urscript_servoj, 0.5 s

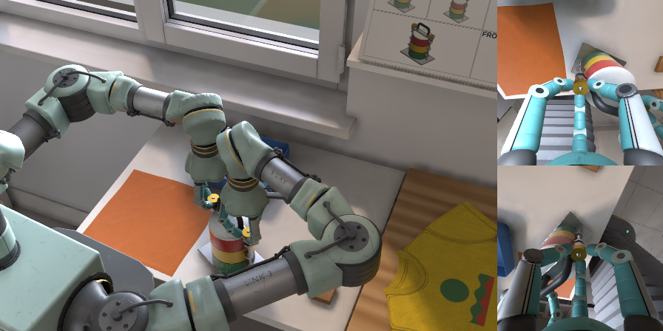R joints 98 46 -88 120 -120 116 43, 419 -202 159, 0 0 -100, -99 12 0, 22, tips 0 -22 146, 16 9 146, -14 9 147. L joints 99 0 -90 84 -116 110 -11, 462 -89 158, -1 0 -100, 51 -86 -1, 18, tips 0 20 145, 15 -10 146, -11 -7 145. Torso joints 266. Base. Camera -309 -677 1205, 60 38 -70, 50 -86 -4
servoj([1.7159, 0.8065, -1.5276, 2.1009, -2.0872, 2.0211, 0.7534]) # right
rq_move(215) # right
set_thumb([0.000, -0.022, 0.146]) # right
set_index([0.016, 0.009, 0.146]) # right
set_middle([-0.014, 0.009, 0.147]) # right
servoj([1.7335, -0.0063, -1.5795, 1.4624, -2.0317, 1.9270, -0.1877]) # left
rq_move(223) # left
set_thumb([0.000, 0.020, 0.145]) # left
set_index([0.015, -0.010, 0.146]) # left
set_middle([-0.011, -0.007, 0.145]) # left
set_torso([0.266])
set_base([0.000, 0.000, 0.0000])

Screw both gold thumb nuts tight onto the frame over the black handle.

servoj([1.7853, 0.8059, -1.6203, 2.0994, -2.0192, 1.9327, 0.0460]) # right
rq_move(210) # right
set_index([0.018, 0.010, 0.146]) # right
set_middle([-0.014, 0.010, 0.146]) # right
servoj([1.7167, -0.0049, -1.5553, 1.4660, -2.0628, 1.9493, 0.0430]) # left
rq_move(249) # left
set_thumb([0.000, 0.007, 0.139]) # left
set_index([-0.001, 0.004, 0.135]) # left
set_middle([0.004, 0.004, 0.135]) # left
set_base([0.000, 0.000, 0.0005])
